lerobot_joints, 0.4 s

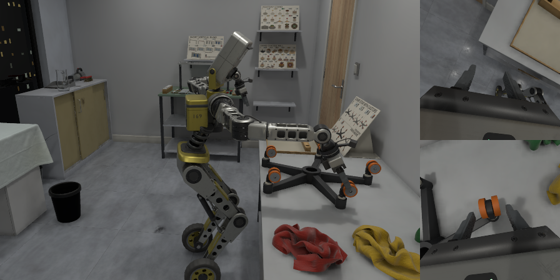R joints 69 90 -68 72 -89 61 -3, 439 -655 111, 48 -13 -86, -26 -96 0, 68. L joints 84 111 -67 121 -84 82 12, 316 468 182, 37 0 -93, 0 -100 0, 62. Torso joints 315. Base. Camera -201 -1703 634, 12 94 -31, 99 -12 0
{"right_j1.pos": 68.5, "right_j2.pos": 89.8, "right_j3.pos": -67.8, "right_j4.pos": 71.9, "right_j5.pos": -88.8, "right_j6.pos": 60.6, "right_j7.pos": -3.0, "right_grip.pos": 62, "left_j1.pos": 83.5, "left_j2.pos": 111.2, "left_j3.pos": -67.1, "left_j4.pos": 121.5, "left_j5.pos": -83.5, "left_j6.pos": 81.6, "left_j7.pos": 12.1, "left_grip.pos": 56, "t1.pos": 315.0, "forward.pos": 0.0, "left.pos": 0.0, "turn_left.pos": 0.0}

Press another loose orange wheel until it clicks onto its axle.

{"right_j1.pos": 66.5, "right_j2.pos": 85.4, "right_j3.pos": -68.8, "right_j4.pos": 65.9, "right_j5.pos": -87.7, "right_j6.pos": 57.3, "right_j7.pos": -6.1, "right_grip.pos": 62, "left_j1.pos": 83.5, "left_j2.pos": 111.2, "left_j3.pos": -67.2, "left_j4.pos": 121.5, "left_j5.pos": -83.5, "left_j6.pos": 81.6, "left_j7.pos": 12.0, "left_grip.pos": 56, "t1.pos": 315.1, "forward.pos": 0.0, "left.pos": 0.0, "turn_left.pos": 0.0}
